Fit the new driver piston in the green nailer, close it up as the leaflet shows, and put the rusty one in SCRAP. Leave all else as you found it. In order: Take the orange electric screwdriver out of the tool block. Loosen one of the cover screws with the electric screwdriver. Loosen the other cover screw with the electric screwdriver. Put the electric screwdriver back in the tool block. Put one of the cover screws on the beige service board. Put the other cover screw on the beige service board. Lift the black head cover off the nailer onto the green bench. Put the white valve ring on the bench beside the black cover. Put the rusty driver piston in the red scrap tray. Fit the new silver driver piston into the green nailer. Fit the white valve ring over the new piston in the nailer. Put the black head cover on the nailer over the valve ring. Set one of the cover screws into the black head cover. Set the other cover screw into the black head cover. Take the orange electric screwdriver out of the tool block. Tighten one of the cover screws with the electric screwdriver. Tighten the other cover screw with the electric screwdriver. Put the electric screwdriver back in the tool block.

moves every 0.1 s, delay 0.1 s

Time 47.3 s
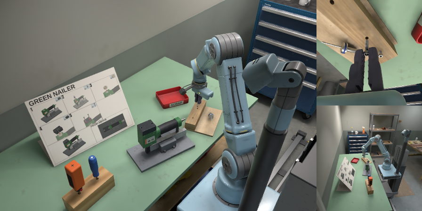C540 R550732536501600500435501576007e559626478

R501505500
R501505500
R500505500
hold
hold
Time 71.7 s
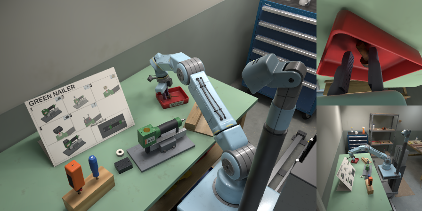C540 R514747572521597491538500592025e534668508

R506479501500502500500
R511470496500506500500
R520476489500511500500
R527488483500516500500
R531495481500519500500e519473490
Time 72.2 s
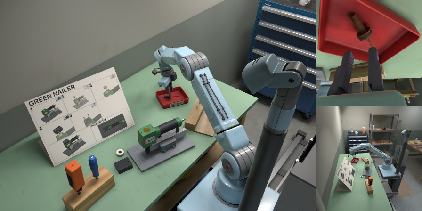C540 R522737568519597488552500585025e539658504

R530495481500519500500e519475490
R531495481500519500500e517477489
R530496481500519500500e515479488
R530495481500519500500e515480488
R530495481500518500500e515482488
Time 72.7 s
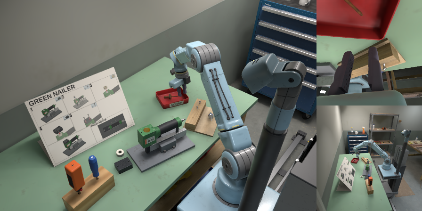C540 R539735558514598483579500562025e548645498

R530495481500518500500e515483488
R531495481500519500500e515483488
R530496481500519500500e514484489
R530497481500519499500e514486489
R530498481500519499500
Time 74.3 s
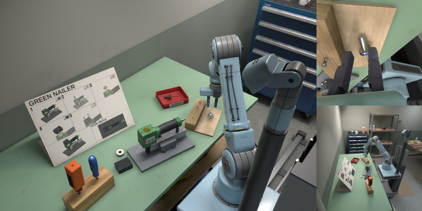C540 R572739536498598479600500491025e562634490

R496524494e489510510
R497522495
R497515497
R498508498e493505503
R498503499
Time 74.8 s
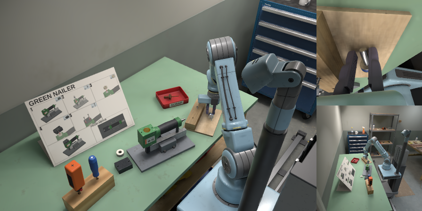C540 R570749534498598480599500490019e558638494

hold
hold
hold
hold
hold
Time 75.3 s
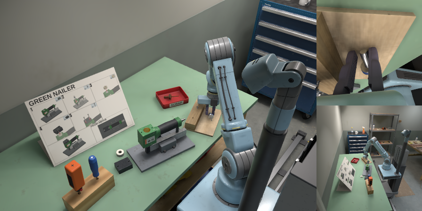C540 R569749534498598480599500490019e557638494

R500500500500500500480
hold
hold
hold
hold
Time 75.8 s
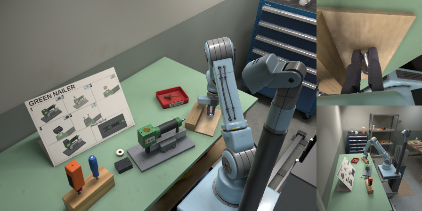C540 R569749534498598480599500490011e557638494

hold
R500493500500499500500
R500478501500496500500
R499468501500491500500
R499469501500486500500
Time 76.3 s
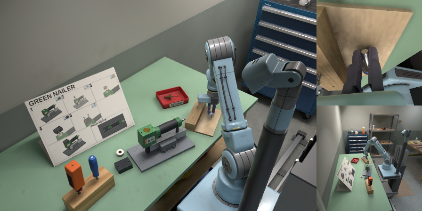C540 R569743534499598480600500494010e557634489

R500474501499483500500
R500476501499481500500
R500477501500481500500
R499476501500481501500
R497477498500481502500
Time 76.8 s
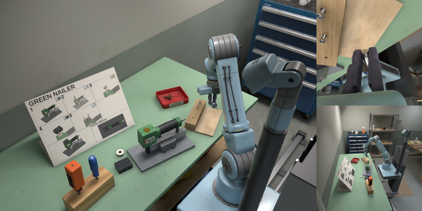C540 R569729534505598480596500527010e559628481

R494480495499482505500
R490483492499484508500
R487486489498486511500
R484488486497487514500
R483490485497488515500
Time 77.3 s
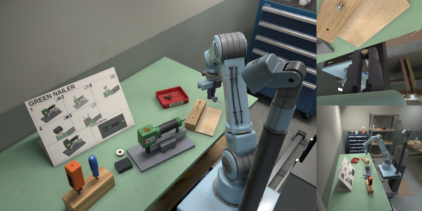C540 R564720530498598480582513555010e564623474

R483491485497489515500
R482491485497489515500
R483492485497489516500
R483492485497489516500
R484491485497489515500
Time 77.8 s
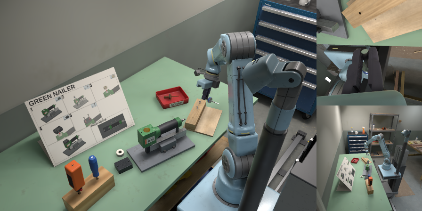C540 R555715522476593472561537570010e569620471

R483491485497489515500
R483492485496489516500e509500501
R484492485496489516500e509501502
R484491485497489515500e507501502
R483491485497488515500
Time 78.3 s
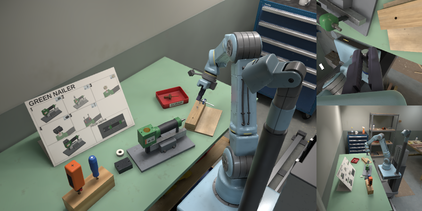C540 R546711514458581460532555577010e573620470

R483491485497489515500
R482491484497489515500
R482491483497489515500
R482491484497489516500
R482491483496489516500
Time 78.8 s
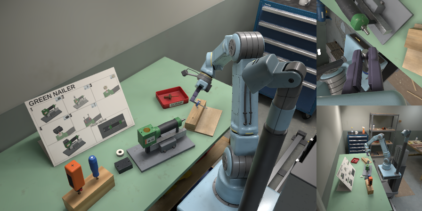C540 R536706505447566446498563578010e574621472

R482492482496488515500
R482492483497488515500
R482492483497489515500
R482492483497489516500
R481493483497489516500
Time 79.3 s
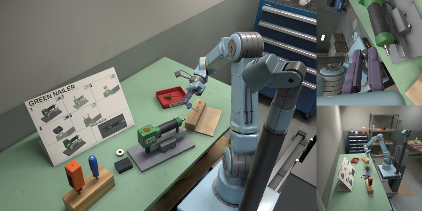C540 R526701496445546431464561570010e574623476

R482494483497489515500
R482494483497489515500
R483493483497489515500
R483493484497489515500
R483493483497488516500
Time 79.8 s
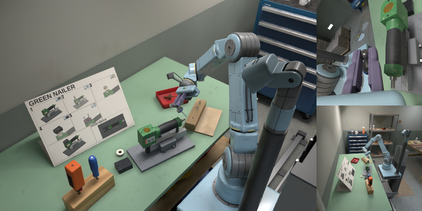C540 R516698487450527418434550556010e572627482

R483494484497489515500
R484494484497489515500
R484493484497489515500
R483493484496489515500
R483493483497489515500
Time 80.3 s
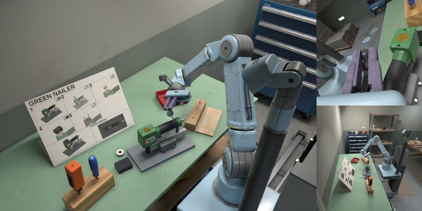C540 R507694478464510407412530537010e569633490

R483493483497489516500e492515517
R483493483497489515500
R484494484497489514500
R485495485498491512500
R490496489498494509500
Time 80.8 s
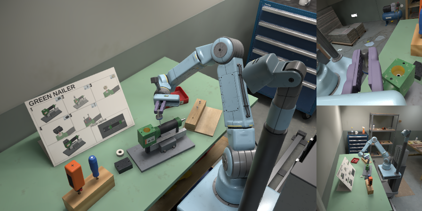C540 R498691469483497401402506516010e563640498

R495497495
hold
R500500500500500500500
hold
R496501501
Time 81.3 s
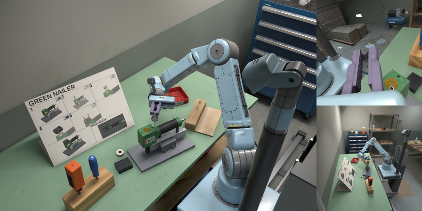C540 R495690467487495401401500513010e562641499

R487502501501500501500
R481506501502500501500
R482510501502500501500
R487513501
R494516501
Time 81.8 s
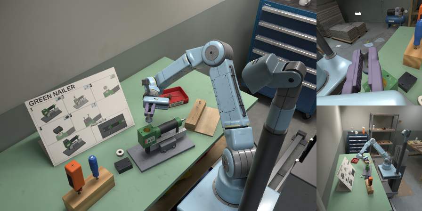C540 R488693467488497401401498512010e555645501

R498516500
R500515500
R500513500501500500500
R501512500
R500510500
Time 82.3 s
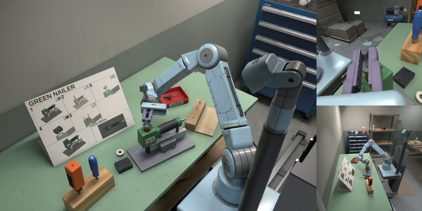C540 R487701468488498401401498512010e553650504

hold
hold
R500500500
hold
R500504500
R500512500
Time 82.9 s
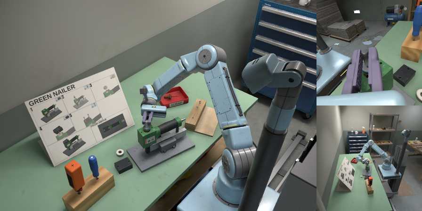C540 R487703467488498401401498512010e552651504

R500519500
R500521500
R500518500
R500511500
R500507500
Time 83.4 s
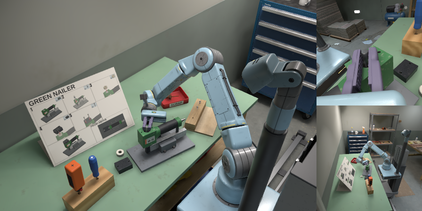C540 R487710467488498401401500512010e550655507

R500505500
R500503500
hold
hold
R500503501501500502515
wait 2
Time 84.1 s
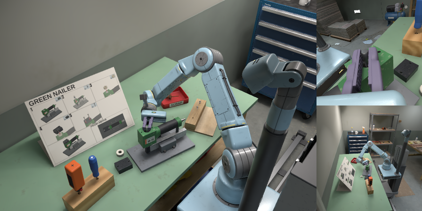C540 R487710467488498401401500512014e550655506

hold
hold
hold
R498498501499500503522
R495493501500500502500
R489486502503502499500
